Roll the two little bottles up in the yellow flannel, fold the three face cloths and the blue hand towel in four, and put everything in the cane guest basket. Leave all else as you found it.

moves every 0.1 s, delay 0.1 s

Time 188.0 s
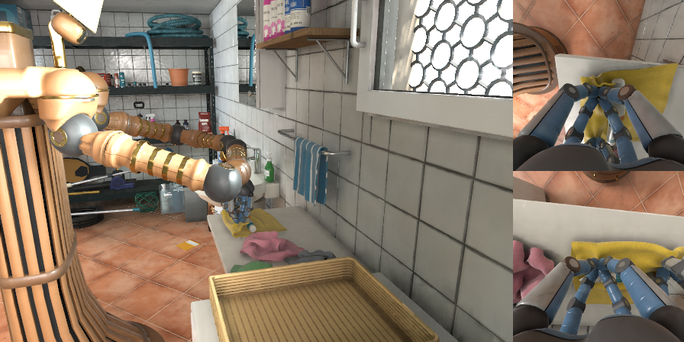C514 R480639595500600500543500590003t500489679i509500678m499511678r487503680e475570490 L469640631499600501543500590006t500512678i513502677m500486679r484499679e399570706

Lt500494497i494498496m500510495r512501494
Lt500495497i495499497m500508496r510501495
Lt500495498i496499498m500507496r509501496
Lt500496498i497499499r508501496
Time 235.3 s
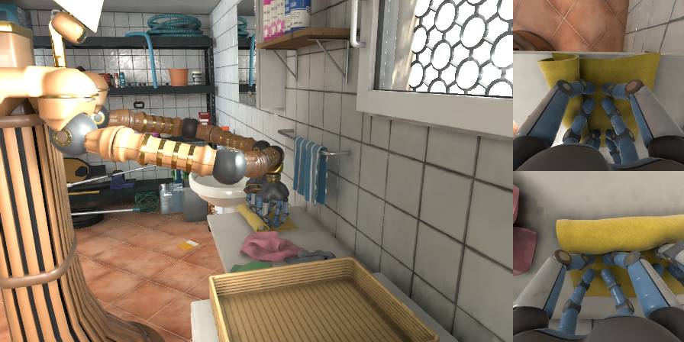C514 R514647604497600499550502587025t500477678i523500679m500522679r478500679e478563508 L503647635497600500550502587025t500522679i522500679m499478679r478500678e418560691

R489500497i499499500 L489501497
R486500496e500501496 L486501496
R485501496m501500500e500500496 L485501496i500499500
R487500496 L486501497r500499501
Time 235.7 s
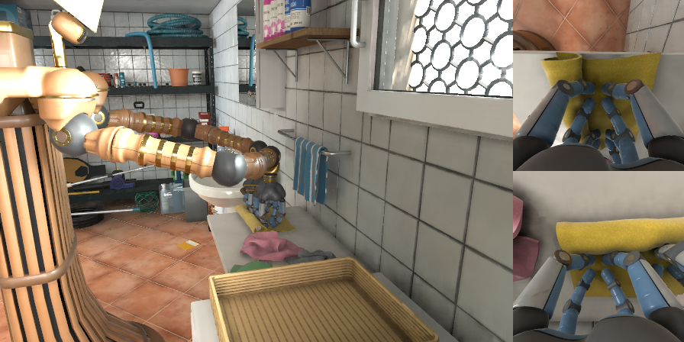C514 R509647602497600500550502587025t500477678i522500679m500522679r478500679e478563504 L498647634497600500550502587025t500522679i522500679m500478679r478500678e415561694

R489500497r499500500 L489501497
L493501498
R497500499i501499500 Lr499499501
Li501500501m500500501
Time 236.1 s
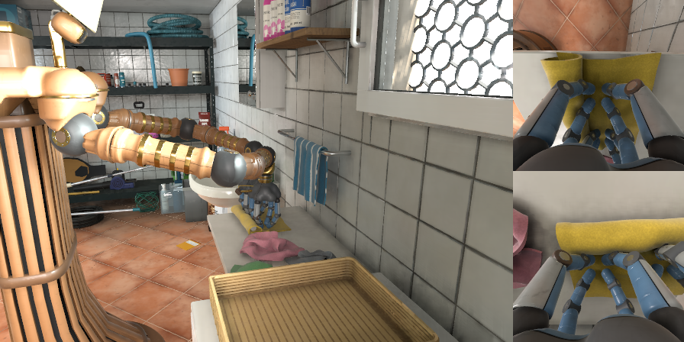C514 R506647602497600500550502587025t500477678i522500679m500522679r478500678e478563503 L495647633497600500550502587025t500522679i522500679m500478679r479500679e414561695

hold
hold
Rm500501500
Rr499499501 L498501500m501499500r498499500
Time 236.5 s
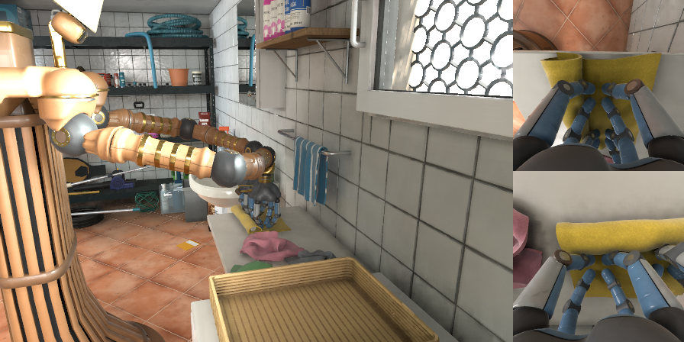C514 R506647601497600500550502587025t500477678i522500679m500522679r478500678e478563503 L495647633497600500550502587024t500522679i522500679m500478679r479500679e414561695

R496500499i501500501 L495501499
R493500498 L492501498t500500501r498499501
R489500497 L488501497e498501502
R485500496 L485501496e498499503
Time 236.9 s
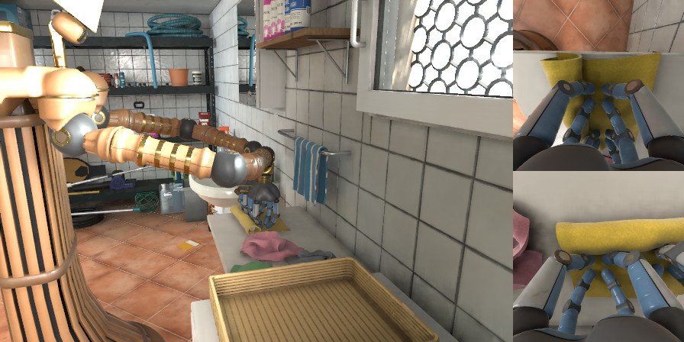C514 R504647601497600499550502587026t500477678i523500679m500522679r478500679e477563501 L493647633497600500550502587024t500522679i522500679m500478679r478500679e413561696

R483500495 L483501495i501500500
R482501495 L482501495
R482501495 L481501495t500501500m500499500
R482500495i500501500m499500500e499501495 L480501495499500501500
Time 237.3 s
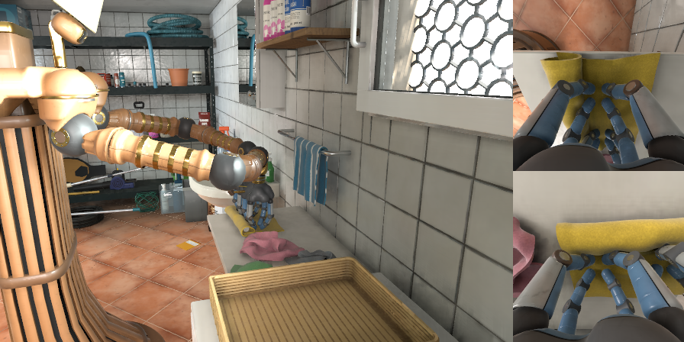C514 R498647599497600500550502587026t500477678i523500679m500522679r478500679e477564499 L487647631497600500550501587024t500522679i522500679m500478679r478500679e411561698

R483500495e499501495 L482501495
R485500496e499503497 L485501496
R489501497e500501499 L489501497r499500500
R493500497t500500501i500499500m501500500e500501500 L492500498
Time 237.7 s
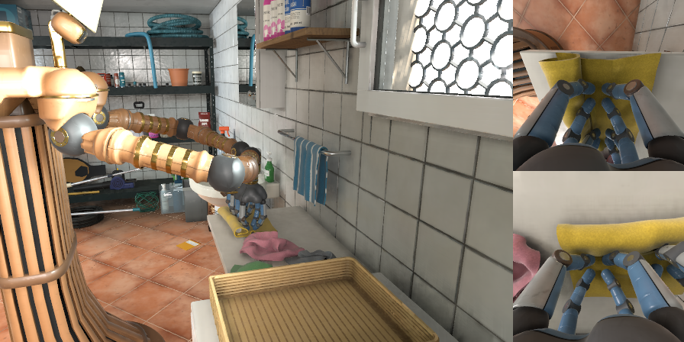C514 R491647598497600500550502587026t500478678i522501679m499522679r478500679e477565495 L480647629497600499550502587025t500522679i522500679m500478679r478500679e408562701

R497494498500500500500 L496495499501500500500
R500488499500500499500 L500488500501500499500t500501500m500499501
R500480500501500496500 L500480500501500496500
R497475499502500494500r500500499 L498475499501500494500t500500499r501500500e497486506
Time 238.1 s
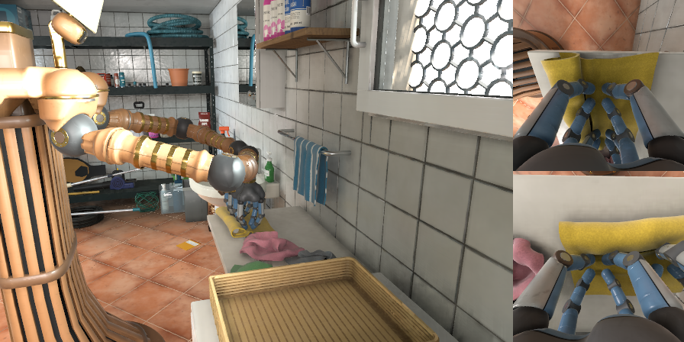C514 R490644597499600500550501587026t500478679i522500679m500522679r477500679e477562494 L479644629498600500550501587026t500523679i523500679m500477679r477500679e407559703

R491475497502500493500 L491475497502500493500t500499500m500501500
R484479495502500492500 L484479495502500492500m500501499
R475487493502500491500e500493490 L475487493502500491500
R467494491502500492500e499496490 L467493491502500492500
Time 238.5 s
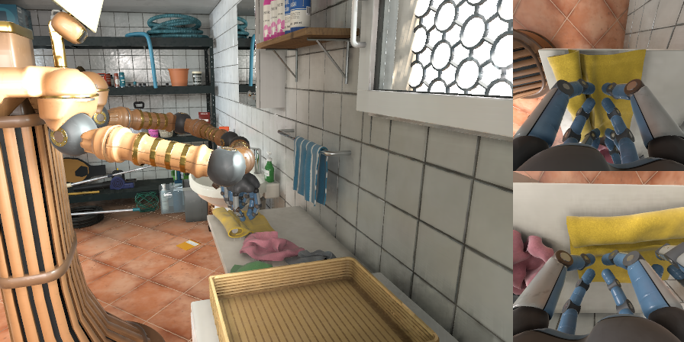C514 R486634596510599503549492587026t500478679i522500679m500522679r477500678e477557489 L474634628510599503549492587025t500522679i523500679m500478679r478500679e402554708

R459503489502500494500e497505492 L459502489502500494500
R456509488501500495500e497510495 L457509488502500495500
R470508491e499506498 L471509492
R489503497e500503500 L490503497
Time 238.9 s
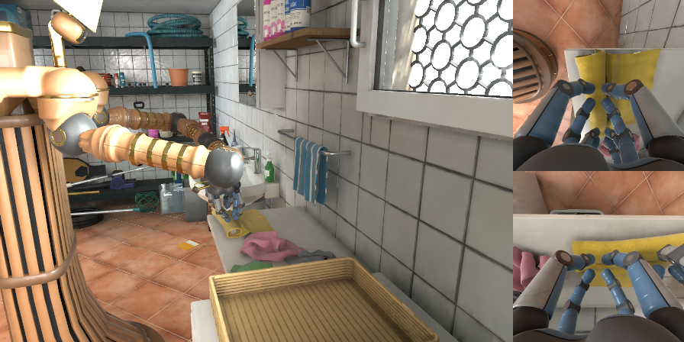C514 R469636591520598506548485586026t500478679i522500679m500522679r477500678e476559486 L458636623520598506548485586025t500522679i523500679m500478679r478500679e397557711

R499500500
hold
R499499500500500500500
hold
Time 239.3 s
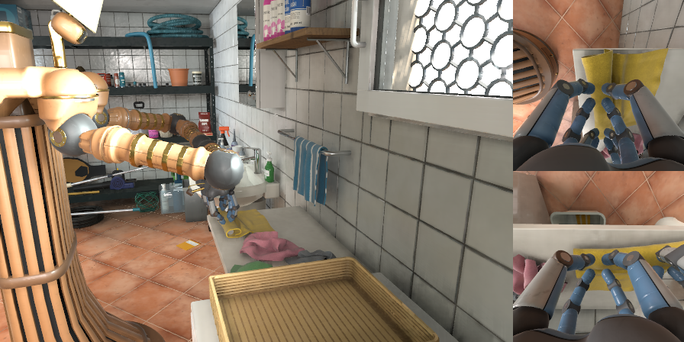C514 R468636591520598505548485586026t500478679i522500679m500522679r477500678e476560486 L457636623519598506548485586025t500522679i523500679m500478679r478500679e397557711

R499499499
hold
hold
R495505499 L493505498
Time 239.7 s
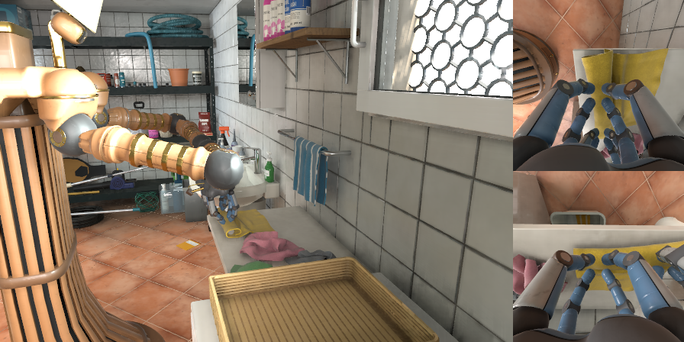C514 R468636591520598506548485586026t500478679i522500679m500522679r477500678e476560486 L457636623519598506548485586025t500522679i523500679m500478679r478500679e397557711

R491510498 L487510497
R493510498 L490510497
R497507499 L496507499
R502503500499500503500 L502503500499500503500
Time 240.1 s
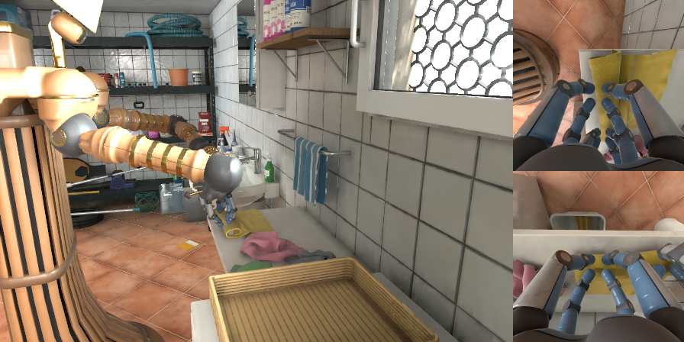C514 R466640591520598506548485586026t500478679i522500679m500522679r477500678e476562486 L454639622519598506548485586025t500522679i523500679m500478679r478500679e396559711

R506500501499500505500 L506500501499500505500
R507499501499500506500r500501501 L508498502498500506500
R507498501498500507500 L508498502498500507500
R507498502498500507500e502496504 L508498502498500507500
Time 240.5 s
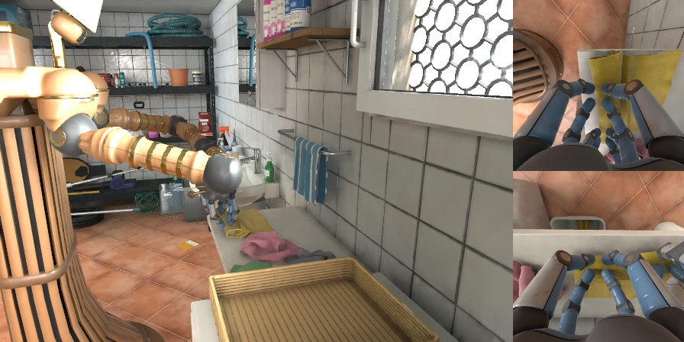C514 R468640591512599504549491587025t500478679i522500679m500522678r478500679e476563486 L456640623512599504549491587024t500522679i523500679m500478679r478500679e398559710

R507499502498500507500e502496505 L508498502498500506500t500501500r499500500
R507499502498500506500e501500505 L507499502498500506500
R506499502499500506500 L507500501499500507500
R506500501499500507500 L508500501499500507500
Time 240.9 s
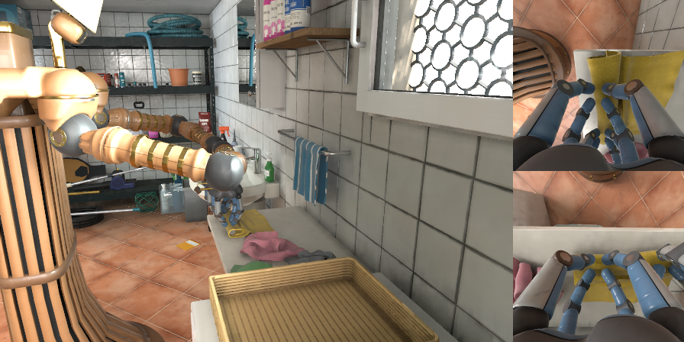C514 R471640592503600501550498587025t500478679i522500679m500522678r478500679e476561488 L459640624503600501550498587025t500522679i523500679m500478679r479500678e400559709

R507500501498500507500 L508500502498500506500r497501501e508497494
R507500501498500506500 L507501502498500506500r496501502e508500493
R506499502498500506500 L507500502498500506500e508501493
R506500502498500506500 L506500501498500506500r499500501e508503492
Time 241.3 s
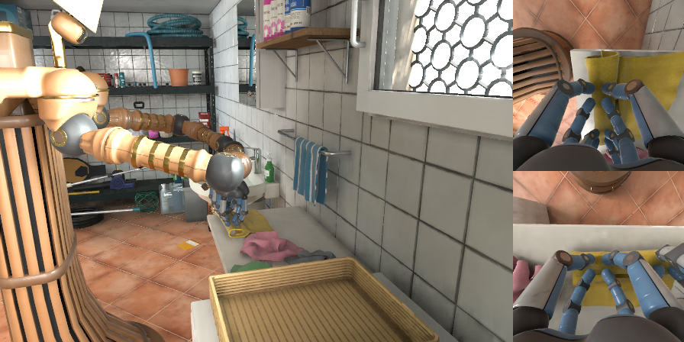C514 R474640593492600498549506587025t500478679i522499679m500522679r477500679e477563491 L463640624491600498550506587025t500523679i523500679m500478679r477500679e404558706

R506500502499500505500i500501500 L506500502499500506500r501500500
R506499501500500501500 L507499501500500502500i499500500
R506499501501500497500 L508498501501500496500
R505498501502500495500 L506497502501500494500
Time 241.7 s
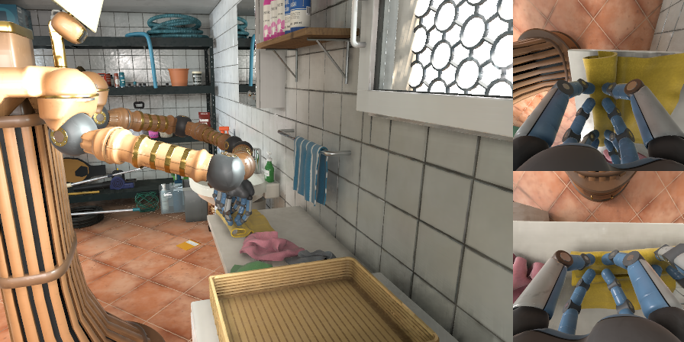C514 R477640594487599497549509587025t500478679i522500679m500522679r477500679e477563492 L466640625486599497549510587025t500523679i523500679m500478679r477500679e406558704

R504497501502500494500 L505497502501500494500
R504497501501500494500 L505497501502500494500
R505498501501500494500 L505498501502500494500
R505498501502500494500 L506498501502500494500
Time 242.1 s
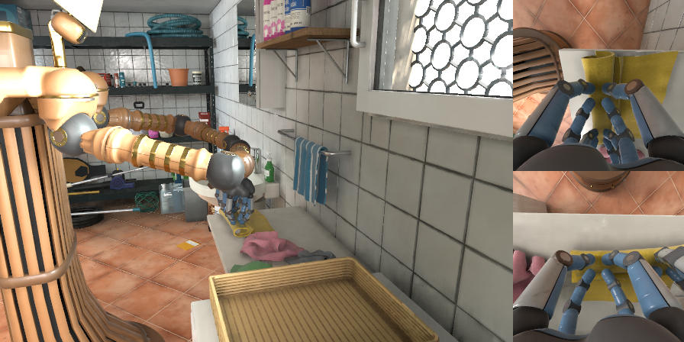C514 R479639594495600499549503587025t500478679i522500679m500522679r477500679e477561491 L469639626495600499550503587025t500523679i522500679m500478679r478500679e405557705

R504498501502500495500 L505498501501500495500
R504498501501500495500i500501499 L505498501501500495500
R504498501501500494500 L505499501502500494500
R504499501502500494500e501495499 L505499501502500494500
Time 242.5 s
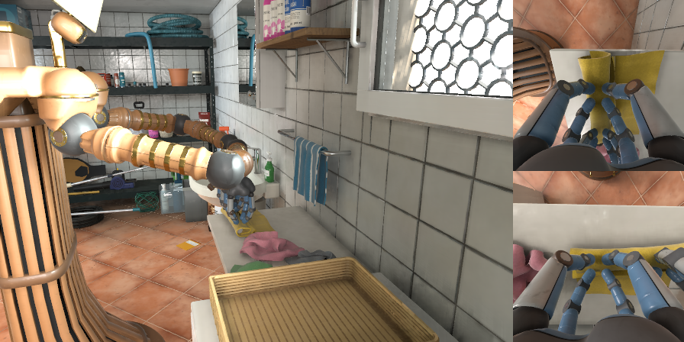C514 R482639595503600501549498587025t500478679i522500678m500522679r477500679e477560490 L472638627503600501550498587025t500523679i522500679m500478679r478500679e404557706

R504499501502500495500 L505499501501500495500e500497501
R504499501502500495500i501500501 L505500501501500495500
R504499501501500495500 L504500501501500495500m499500501
R502499500501500496500t500500499 L502500501501500496500
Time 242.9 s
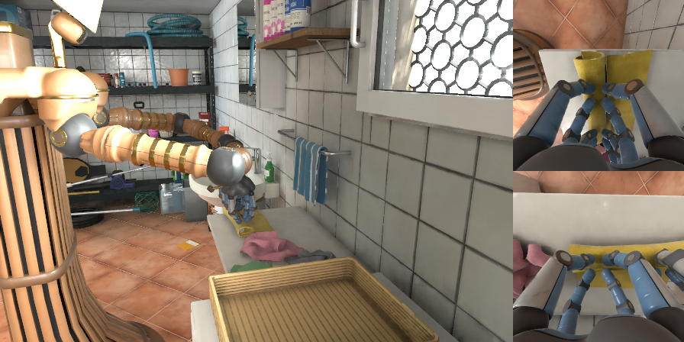C514 R484638596511599504549491587025t500478679i522500678m500522679r477500679e477559489 L475638628510599503550492586025t500523679i522500679m500478678r478500679e403555707

Lm499499501
Li501500500m499498501
Ri501500501 Li501500500
Rt500497500i505500501m500504500r497500500 L500499500t500502500i504500500m500495501r498500500
R500496499499500501500t500490501i511500501m500509501r492500500 L500495501500500501500t500508500i510500500m500488501r492500500
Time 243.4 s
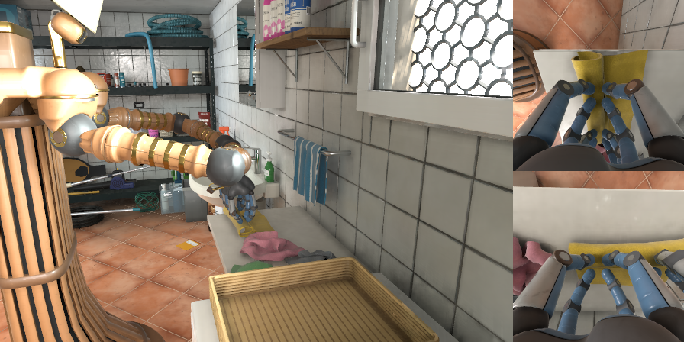C514 R485638596513599504549490587025t500478678i522500678m500522679r477500679e477558489 L476638628513599504549490586024t500523679i522500679m500479678r478500679e403555707

R502492498499500502500i512500501 L501492502500500502500i512500500m500486501
R511492501499500503500t500494500i511500500m500505500 L510492505499500503500i507500500m499487501
R521494503499500504500t500499500i503500500 L521494507499500504500i502500500m500496500
R528499506499500505500t500501500i498500500 L528499509499500505500m500502500
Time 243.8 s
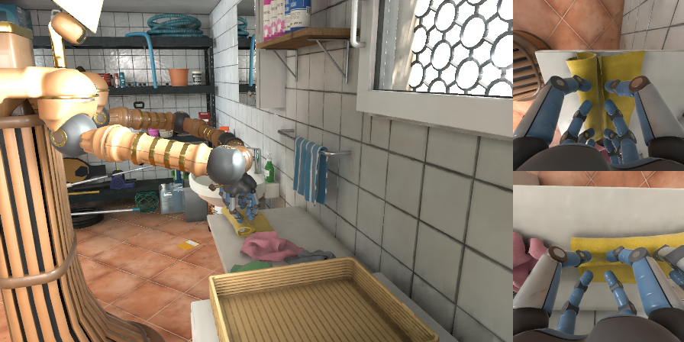C514 R489636596510599503549493587043t500468679i534500679m500530679r470500679e478557491 L479635630509600503550493587046t500530679i532500678m500465679r470500679e405554705

R531504506499500506500e502501517 L531504509498500506500i499500501e518501483
R531509507499500506500e502502520 L531509509498500505500m500503500e519503481
R529512508499500504500 L529513508499499504500i499500500
R520516506 L521516506
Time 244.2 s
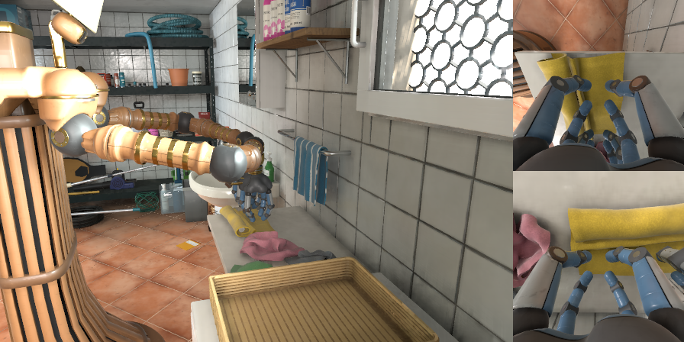C514 R501638599501600501549499587042t500469679i532500679m500530679r470500679e478557496 L491638633501600500550499587043t500531679i532500679m500468679r470500679e411554700

R512517503 L512517503
R505514501 L505514502
R501511501 L501511500
R500507500 L499507500
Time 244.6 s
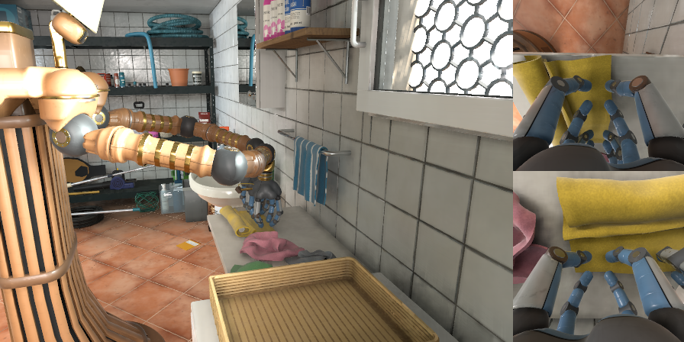C514 R507646601499600500549500587042t500469679i531500679m500530679r470500679e478562501 L498646635499600500549501587042t500531679i531500679m500469679r470500679e414559695

R500505499 L499505499
hold
Lr499500500
Rr499499500 L499501500
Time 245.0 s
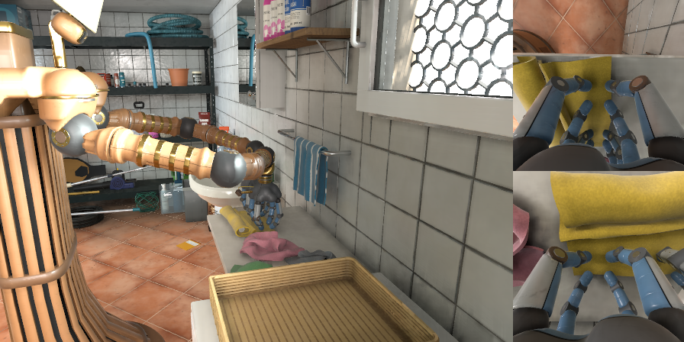C514 R507647601500600501549499587042t500469679i531500679m500530679r470500679e478563501 L498647635500600500549500587042t500531679i531500679m500469679r470500679e414560695

Lm500501499
Rt500503500i496500500m500498500r503500500 Lt500497499i498500500m500504499r502500500
Rt500505500i494500500m500496500r504500500 L499502500t500495500i496500500m500505500r504500500
R499501500t500505500r505500500 Lt500495500i496500500r504500500
R499502500t500505500i494499499m499495500r505500500 L498502500t500496500i496500500m500505500r504500500
R499502499t500505500i493499499m499495500r505500500 L498503500t500495500i496500500m501506500r505500500
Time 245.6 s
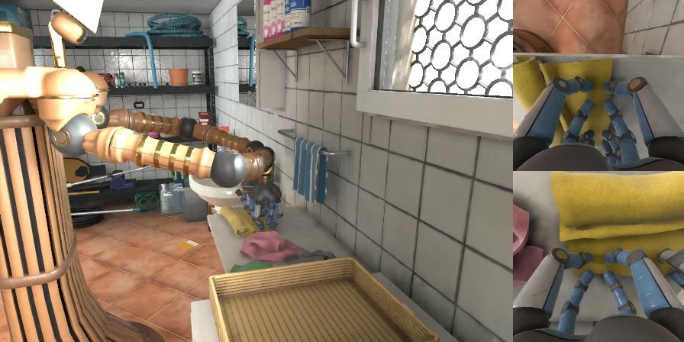C514 R507647601500600501549499587034t500474679i527501680m500527679r474500679e478563501 L498647635500600500549500587034t500526679i527500679m499472679r473500679e414560695

Rt500505500m500495500r505500500 Lt500495500i496500500
Rt500505500i494499500m500494500r505500500 Lt500496500i496500500m501506499r505500500
Rt500505500i493499499m499494499r505500500 L498502501t500495500i496500500m501501499r505500500
Rt500505500i497499499m499493499r505500500 Lt500495500i496500500r506501500
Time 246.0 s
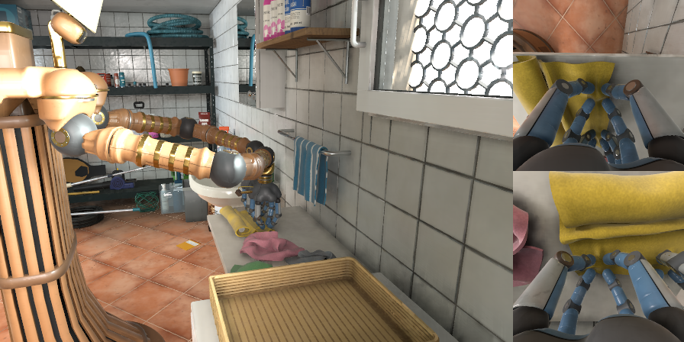C514 R507647601500600501549499587023t500481679i523501680m501523680r480500679e478563501 L498647635500600500549500587024t500520679i523500679m499476680r477499679e414560695

Rt500505500m499493499r505500500 Lt500495500i496500500r506501499
Rt500505500m499493499r505500500 Lt500495500i495500500r501501499
Rt500506500m498498499r505500500 Lt500495500i495500500
Rt500506499r506500499 Lt500495500i495500500
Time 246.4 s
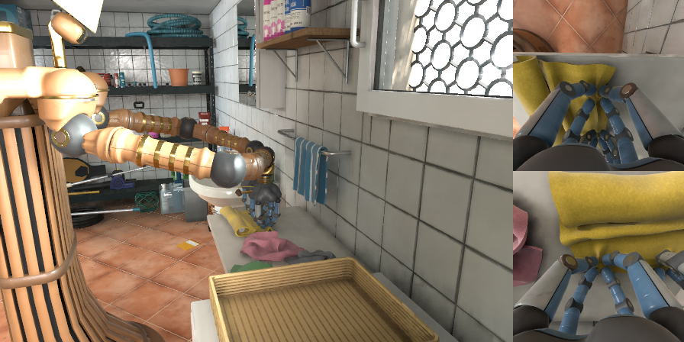C514 R507647601500600501549499587015t500486680i522501680m502520681r484501680e478563501 L498647635500600500549500587019t500514679i518500679m499475679r479498679e414560695

Rr502499499 Lt500495500i495500500
Rt500509495i489499495m498485494r512498494 Lt500494500i494501500
Rt500515491i479499489m498475487r522498487 L499503500i499501499
Rt500519487i474499484m498471482r529497481 Lt500491494i488501493m501511495r512501495
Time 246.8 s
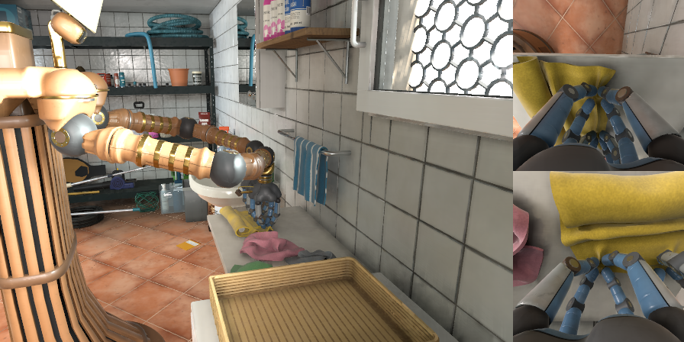C514 R507647601500600501549499587008t500489679i518501678m501516679r486503680e478563501 L498647635500600500549500587015t500510681i516498681m499475679r478499679e414560695

L498503499t500484490i477502487m501522490r522501489
Rm499475484 Lt500480486i470503481m500527485r527501484
R500501500 L499502500t500481488i471504482r522501486
R501501501 L500502500m501520488
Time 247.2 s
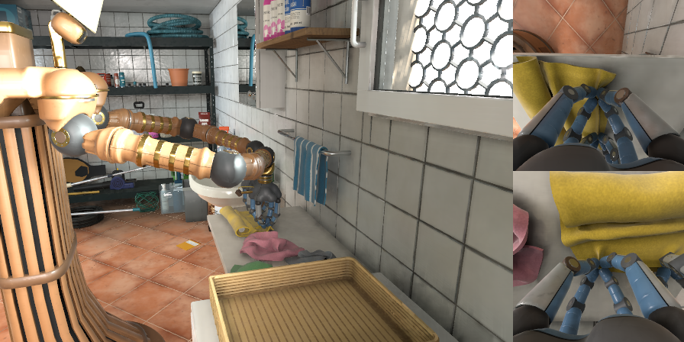C514 R508647601500600501549499587005t500489679i516500677m501514678r487503679e478563501 L498647635500600500549500587004t500508679i514496679m500484676r487500676e414560695

R502502501 L502503500
R503502502 L503503500
R503501502 L504503500
R503502502 L504503499
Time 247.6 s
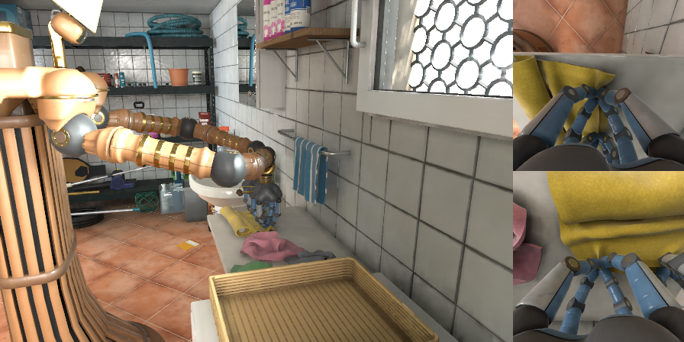C514 R509647602500600501549500587005t500489679i516500677m501513678r487502679e478563503 L500647635500600500549500587004t500507679i514496679m500484676r487500676e415560693

R503502502 L504503499
R503502503 L504503499
R502502502 L503503499
R501502502 L502503499
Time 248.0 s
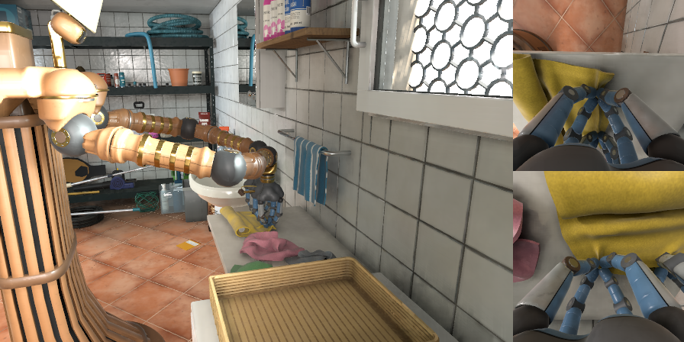C514 R510647603500600500549500587005t500489679i516500677m501513678r487502679e478563504 L501647635499600500549500587004t500507679i514496679m500484676r487500676e416560692

R501502501
Rt500519488
hold
L500502500
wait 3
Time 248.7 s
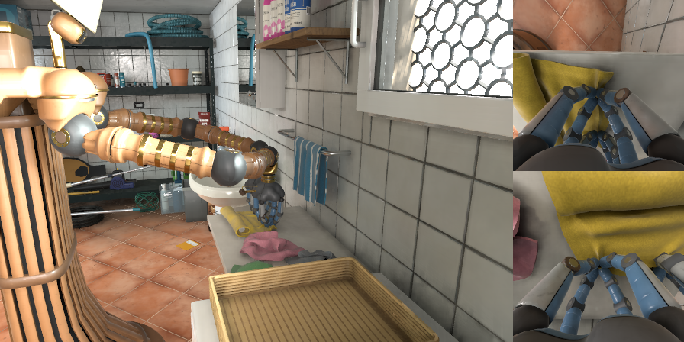C514 R511647603500600500549500587005t500489679i516500677m501513678r487502679e478563505 L502647635499600500549500587004t500507679i514496679m500484676r487500676e417560692

R500497500 L499497500500500499500
R500492500501500498500 L499492499501500498500
R497485499501500496500 L497484499501500496500
R493478498501500495500 L493476498501500495500
R489474497502500493500 L489472497502500493500
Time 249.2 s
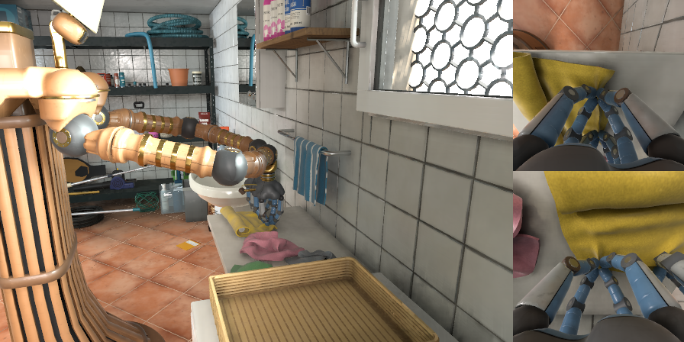C514 R511643603504600501549497587005t500489679i516500677m501513678r487503679e478560502 L502643635504600501549497587004t500507679i513496679m500484676r487500676e414557695

R486474496502500492500e501486486 L486472496502500492500e491485514
R483476495502500491500e501486486 L483474494502501491500m500519488
R481478494503500491500e500489485 L480476494503500491500
R478481494503500490500 L476479494503500490500
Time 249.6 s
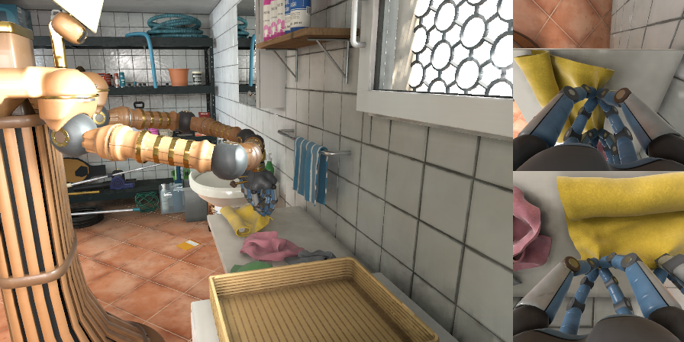C514 R505632601517598505548487587005t500489679i516500677m501513678r487503679e479554494 L496631633517598505549487586003t500507679i513496679m500484676r487500676e409550703

R476483493503501490500 L474481493503500490500
R473486493503500489500 L472486492503500489500
R474490492503500489500 L471490492503500489500
R474495493502500489500e500496494 L471494492503500489500
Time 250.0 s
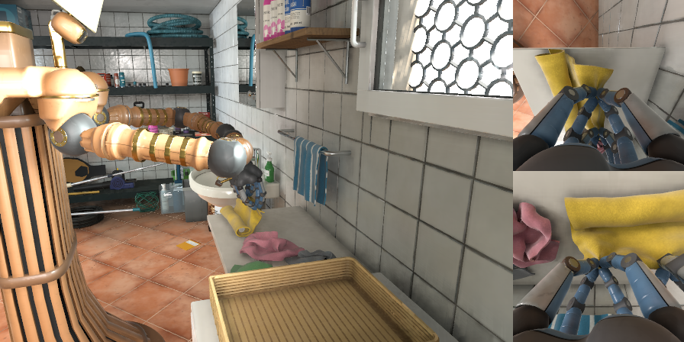C514 R495625599533594510545475586005t500489679i516500677m501513678r487503679e478552487 L485623630533594509545475586003t500508679i513496679m500485675r487500676e401548709

R475499493502500489500 L472497492503500489500
R476501494502500489500 L474501493503500489500
R477503494503500489500 L476504493503500490500
R479506494503500489500 L478507494503500490500e496508502
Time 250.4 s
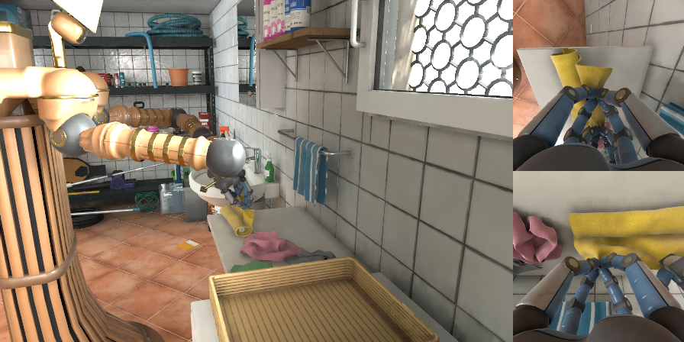C514 R485624596549586514540464584005t500489679i516500677m501513678r487503679e478553487 L474622627549586513540464584003t500508679i513496679m500485675r487500676e397551712

R483507494502500490500 L480507494503500490500
R489504497501500494500 L488504496502500494500
hold
L499500500
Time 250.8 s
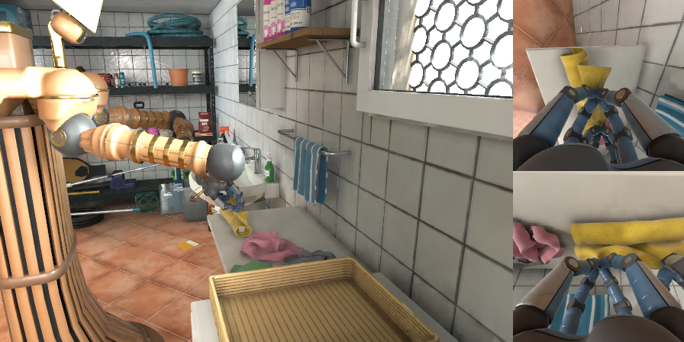C514 R479626595559579517535457583004t500489679i516500676m501513678r487503679e478555488 L468624625558580516536457583003t500508679i513496679m500485675r488500676e396554712

hold
hold
hold
R493502497502500494500e500501505 L494502498502500494500
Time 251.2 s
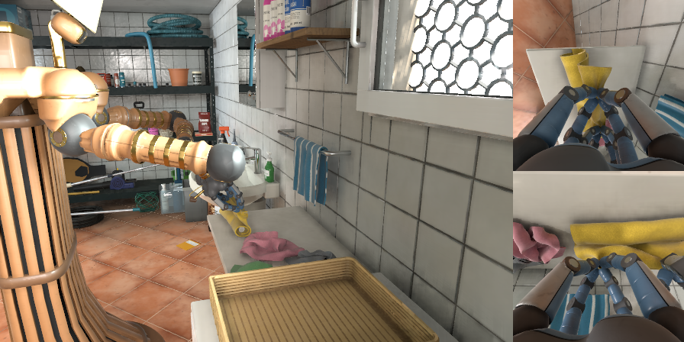C514 R479626595558579516535457583004t500489679i516500676m501513678r487503679e478555488 L468625626558580516536457583003t500508679i513496679m500485675r487500676e396553712

R488505496503500488500 L489505497504500487500
R486505496504500485500 L486506495504500485500
R486505496504501484500 L486506495504500485500
R488506497504500484500 L487506496505500484500
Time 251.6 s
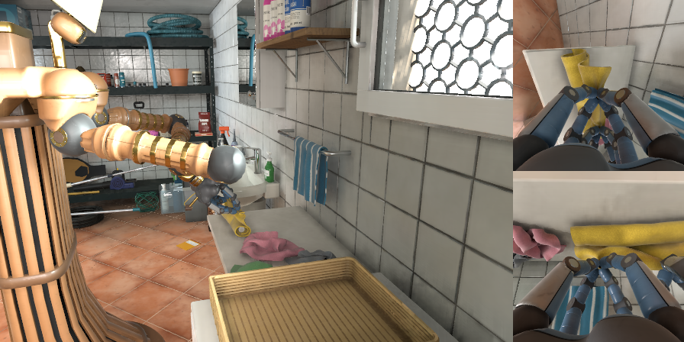C514 R475628593573565520526446580004t500490679i516500676m501513678r487503679e478560494 L463627624573565520526446580003t500508679i513496679m499485675r488500676e397560711

R490506497504500484500e500511522 L488507497505500484500
R490506497504500485500e499511523 L490506497504500485500
R491505498504501486500e498514523 L492506497504500486500
R494504498503501488500e498512519 L494505497504500488500
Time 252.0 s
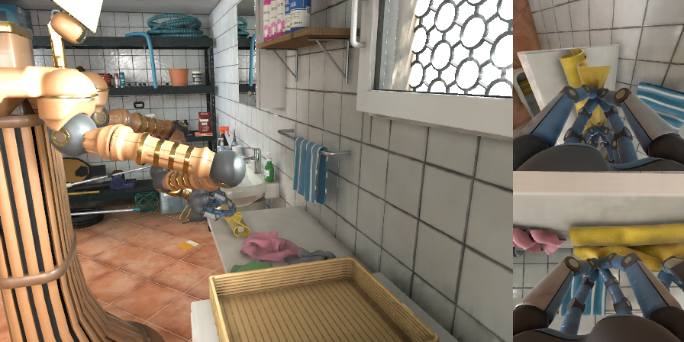C514 R471630592586546524512437576004t500490679i515500676m501513678r487503679e477565503 L460629623586546523513437577003t500508679i512496679m499485675r488500676e399568706

R496504499502500491500e498508515 L495504498503500491500
R497502499501500495500 L497502499501499495500
hold
hold
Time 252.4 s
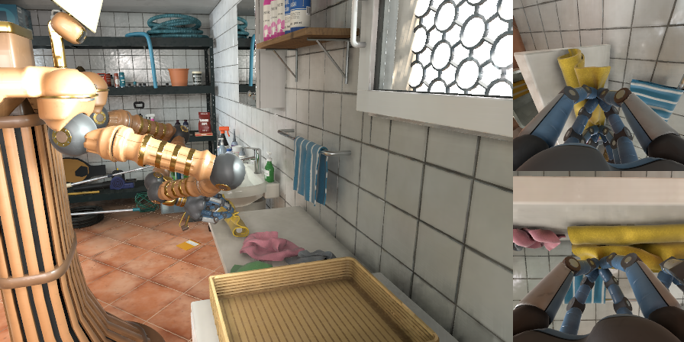C514 R470631592589538524507434575004t500490679i515500676m501513678r487503679e477567508 L459630623589538525507434575003t500508679i512496679m499485675r488500675e401571704

hold
hold
hold
hold
hold
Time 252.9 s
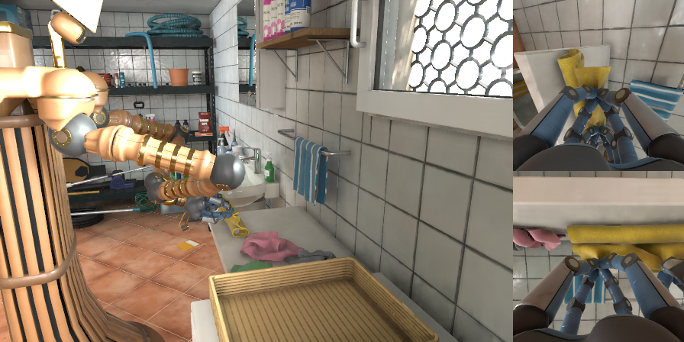C514 R470631592589538524507435575004t500490679i515500676m501513678r487503679e477567508 L459630623589538525507434575003t500508679i512496679m499485675r488500675e401571704

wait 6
Rt500518489i479500488m499477485r527497483 L499499499t500482488i474504483m501517489r518500488
R498498499t500509493i487500492m499486490r516497488 L498498499t500492493i484504489m501510494r510500493
R496497499t500494498i502500499m499502497r499497496 L496497498t500511500i502504497m501497501r495500500e497503502
R494496498t500485500i510500502m499513501r488497499 L494496498t500517501i513503500m501489504r486500503e492508504
R492494497500500502500t500484501i512500503m499515502r486498501 L491494497500500502500t500519501i515502501m501487505r485499504e489510506
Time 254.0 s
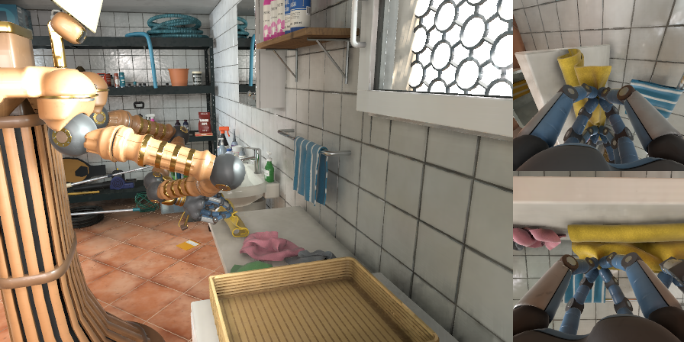C514 R469630592589538524507435575014t500483677i518500676m500516676r484501676e477567508 L457629623589538525507434575015t500517679i515499676m500483676r483500676e399573704

R489492497499500504500r487499503 L489492496499501504500t500511500i513501502m500490503r489500503e488508506
R487490496498500507500t500496500i504500501m500505501r494500501 L487490496498500506500t500503500i505500501m500496501r496500501e491503506
R486488496498500510500t500501500r499500500 L487490496498500508500e494499505
R486484496497500512500t500501500m500499500 L492493497499500506500t500499500
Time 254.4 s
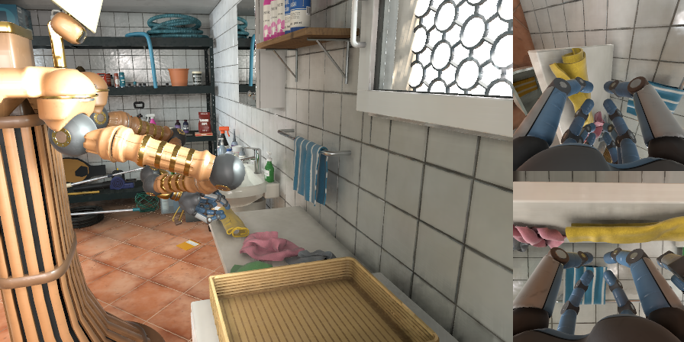C514 R464626590585548523514437577036t500472679i527500679m500527679r473500679e477567505 L452625621585547523514437577034t500527679i527500679m500473679r473500679e396574707

R488483496496500513500
R493489497498500509500 L500499499
R497496499
L499500499500500500500
